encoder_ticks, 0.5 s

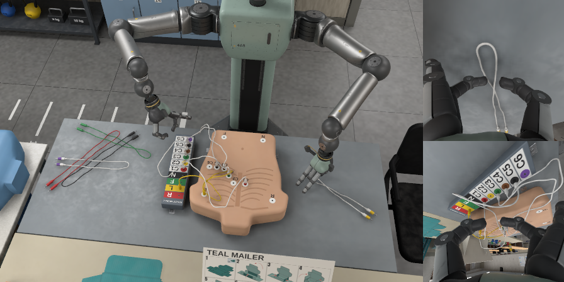R joints 90 75 -83 111 -69 13 -16, 528 -310 177, 25 41 -88, -83 56 2, 22, tips 0 -21 129, 23 102 129, 0 19 131, -23 102 129. L joints 101 45 -123 91 -62 4 88, 569 322 18, 6 0 -100, -68 73 -4, 19, tips 0 19 129, 23 -96 135, 0 -18 130, -23 -103 129. Torso joints 680. Base. Camera 1559 21 1571, -59 -9 -81, -13 99 -2
3074,2901,1101,3312,1263,2192,1867,22,0,-21,129,23,102,129,0,19,131,-23,102,129,3195,2565,643,3088,1348,2095,3053,19,0,19,129,23,-96,135,0,-18,130,-23,-103,129,680,0,0,2048

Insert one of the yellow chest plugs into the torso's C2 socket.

3077,2899,1102,3309,1259,2194,1867,23,0,-21,129,23,102,129,0,19,131,-23,103,129,3179,2552,620,3076,1386,2086,3068,13,0,15,129,23,-103,129,0,-13,131,-23,-103,129,678,0,0,2048
